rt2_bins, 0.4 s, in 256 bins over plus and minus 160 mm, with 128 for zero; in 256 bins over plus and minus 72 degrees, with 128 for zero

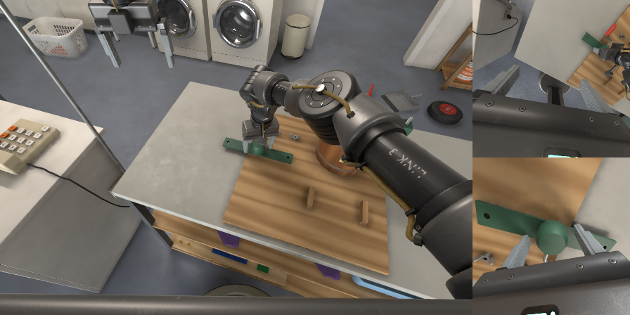R 637 -71 36, 0 0 -100, -22 98 0, 81. L 594 212 395, 0 0 -100, 0 -100 0, 110. Camera 123 1 688, 58 1 -81, 1 -100 0

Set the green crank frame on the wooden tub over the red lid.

0 128 129 128 128 128 128 176 128 128 128 128 128 128 0
